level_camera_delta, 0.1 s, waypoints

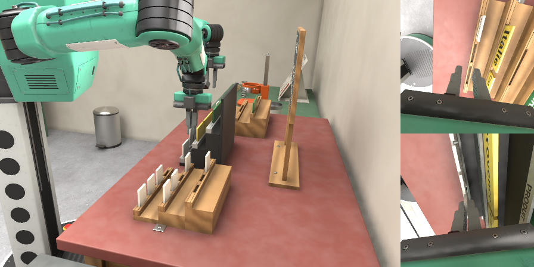R -23 339 930, -3 99 -11, 96 0 -27, 4. L 48 267 1298, 0 100 -1, 96 0 -27, 20. Base. Camera 1223, 1 35 94, 100 -2 0

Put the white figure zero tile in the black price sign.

R499511501501500500496 L500500501500500500500 B500500500
